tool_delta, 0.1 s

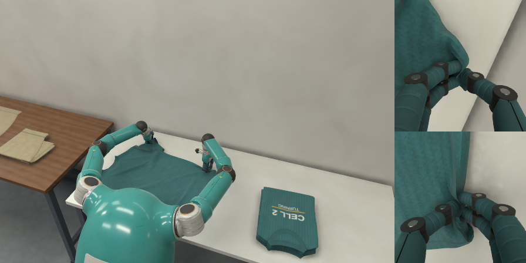R 84 1300 1367, 2 100 4, 50 -5 87, 0, tips 0 -8 146, 12 5 148, -12 6 148. L -276 1271 1618, 14 82 55, 3 -56 83, 0, tips 0 7 146, 12 -5 146, -12 -5 147. Base. Camera 1319, 1 60 80, 100 -2 0

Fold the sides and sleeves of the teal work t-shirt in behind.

R499500502500500500500t500517492i500485493m500485493 L500500500t500482490i500512494m500513494 B500500500
